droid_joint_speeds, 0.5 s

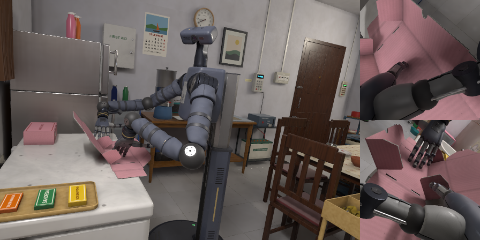R joints 51 31 -58 71 102 -74 -78, 533 -104 870, -4 18 -98, -19 96 18, 96, tips 122 1 32, 29 142 99, 4 152 104, -18 145 97, -39 125 83. L joints 11 42 -28 123 52 -84 -31, 386 194 861, 2 26 -97, -29 93 24, 96, tips 122 -1 32, 25 -144 96, 2 -157 97, -18 -144 97, -39 -120 89. Torso joints 742. Base. Camera 313 1218 1281, -15 -97 -19, -99 13 10

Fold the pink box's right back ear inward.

[-0.06, 0.17, -0.19, 0.73, -0.65, 0.49, 1.24, 0.00, 0.000, 0.000, 0.000, -0.002, 0.002, -0.004, 0.005, 0.007, -0.009, 0.000, 0.000, 0.000, 0.000, 0.000, 0.000, 0.00, 0.00, 0.00, -0.01, 0.00, 0.01, -0.01, 0.00, 0.000, 0.000, 0.000, 0.000, 0.000, 0.000, 0.000, 0.000, 0.000, 0.000, 0.000, 0.000, 0.000, 0.000, 0.000, 0.002, 0.000, 0.000, 0.000]
